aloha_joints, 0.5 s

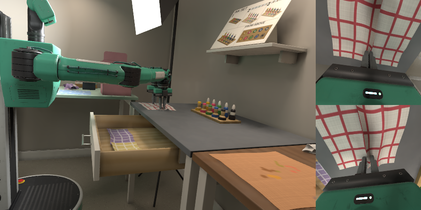R joints 88 4 -85 51 83 -90 -43, 755 -2 815, 6 0 -100, 100 0 6, 13. L joints 87 22 -84 59 84 -93 -55, 762 184 813, 1 1 -100, -100 2 -1, 2. Torso joints 461. Base. Camera 278 -1181 1040, 35 92 -17, 94 -34 8
[1.523, 0.392, -1.458, 1.031, 1.473, -1.624, -0.957, 0.02, 1.541, 0.072, -1.488, 0.893, 1.449, -1.567, -0.750, 0.12, 0.461, 0.000, 0.000, 0.000]

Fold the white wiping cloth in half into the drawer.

[1.518, 0.391, -1.460, 1.027, 1.473, -1.624, -0.958, 0.02, 1.538, 0.054, -1.487, 0.848, 1.443, -1.556, -0.779, 0.07, 0.460, 0.000, 0.000, 0.000]
